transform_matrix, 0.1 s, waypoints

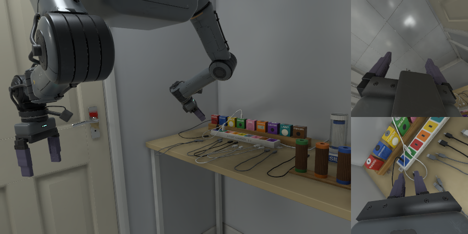R 284 -618 117, -31 -55 -77, -68 70 -23, 27. L 160 241 143, 0 0 -100, 50 -87 0, 94. Base. Camera -570 451 375, 69 -70 -18, -72 -70 -6
right matrix: -0.664 -0.681 -0.309 0.284 -0.457 0.696 -0.553 -0.618 0.592 -0.226 -0.774 0.117; gripper: 0.027
left matrix: 0.866 0.500 -0.004 0.160 0.500 -0.866 -0.003 0.241 -0.005 0.001 -1.000 0.143; gripper: 0.094
base: 0.000 0.000 0.000

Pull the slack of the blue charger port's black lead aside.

right matrix: -0.316 -0.870 -0.378 0.300 -0.513 0.492 -0.704 -0.597 0.798 -0.028 -0.602 0.067
left matrix: 0.866 0.500 -0.004 0.160 0.500 -0.866 -0.003 0.241 -0.005 0.000 -1.000 0.143
